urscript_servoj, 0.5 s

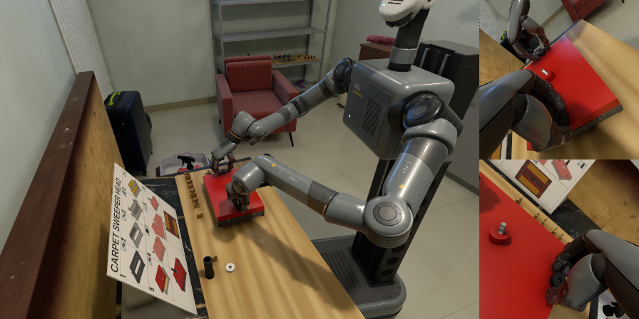R joints 24 42 -38 108 27 -67 36, 593 -155 77, -1 -1 -100, 97 25 -1, 27, tips 16 24 124, 25 66 125, 6 68 125, -14 43 57. L joints 43 48 -53 103 78 -57 -26, 552 66 79, 0 2 -100, -24 97 2, 25, tips 17 -26 123, 25 -67 124, 6 -68 125, -14 -43 57. Torso joints 632. Base. Camera 633 766 748, -10 -82 -56, -99 14 -3
servoj([0.4178, 0.7288, -0.6718, 1.8771, 0.4643, -1.1614, 0.6340]) # right
rq_move(184) # right
set_thumb([0.016, 0.024, 0.124]) # right
set_index([0.025, 0.066, 0.125]) # right
set_middle([0.006, 0.068, 0.125]) # right
set_ring([-0.014, 0.043, 0.057]) # right
servoj([0.7552, 0.8405, -0.9170, 1.7911, 1.3537, -0.9996, -0.4475]) # left
rq_move(188) # left
set_thumb([0.017, -0.026, 0.123]) # left
set_index([0.025, -0.067, 0.124]) # left
set_middle([0.006, -0.068, 0.125]) # left
set_ring([-0.014, -0.043, 0.057]) # left
set_torso([0.632])
set_base([0.000, 0.000, 0.0000])

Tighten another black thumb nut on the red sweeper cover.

servoj([0.6662, 0.8518, -0.7000, 1.6155, 1.4541, -1.1156, -0.6884]) # right
rq_move(183) # right
set_thumb([0.017, 0.024, 0.124]) # right
set_index([0.025, 0.069, 0.125]) # right
set_ring([-0.013, 0.040, 0.066]) # right
servoj([0.5361, 0.7058, -0.9208, 1.9648, 0.3772, -1.2147, 0.8626]) # left
rq_move(184) # left
set_thumb([0.016, -0.025, 0.124]) # left
set_index([0.025, -0.068, 0.124]) # left
set_middle([0.006, -0.069, 0.124]) # left
set_ring([-0.013, -0.041, 0.066]) # left
set_base([0.000, 0.000, -0.0004])
